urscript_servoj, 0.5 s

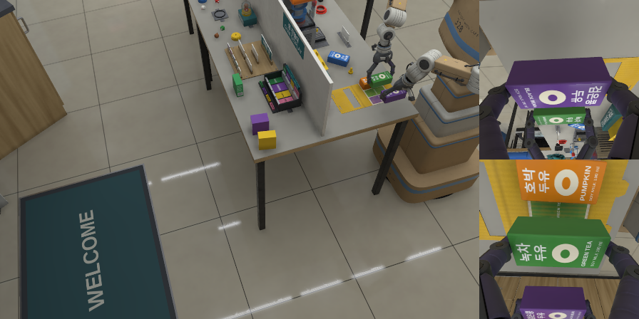R joints 107 2 -117 75 -57 24 -14, 450 -51 857, -1 20 -98, -100 -3 0, 98, tips 0 -58 147, 0 57 147. L joints 100 20 -100 85 -62 15 -20, 451 78 875, 2 -39 -92, 100 2 1, 98, tips 0 57 146, 0 -57 147. Torso joints 435. Base. Camera 1429 1253 2342, -12 -57 -81, -96 27 -5
servoj([1.8731, 0.0392, -2.0336, 1.3038, -0.9890, 0.4228, -0.2494]) # right
rq_move(57) # right
set_thumb([0.000, -0.058, 0.147]) # right
set_index([0.000, 0.057, 0.147]) # right
servoj([1.7367, 0.3460, -1.7391, 1.4766, -1.0780, 0.2673, -0.3492]) # left
rq_move(56) # left
set_thumb([0.000, 0.057, 0.146]) # left
set_index([0.000, -0.057, 0.147]) # left
set_torso([0.435])
set_base([0.000, 0.000, 0.0000])

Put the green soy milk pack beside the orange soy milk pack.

servoj([1.8131, 0.0379, -2.0667, 1.2860, -0.9389, 0.3807, -0.2627]) # right
rq_move(86) # right
set_thumb([0.000, -0.048, 0.147]) # right
set_index([0.000, 0.042, 0.148]) # right
servoj([1.7376, 0.3464, -1.7388, 1.4766, -1.0785, 0.2683, -0.3493]) # left
rq_move(87) # left
set_thumb([0.000, 0.049, 0.147]) # left
set_index([0.000, -0.042, 0.148]) # left
set_base([0.000, 0.000, -0.0001])
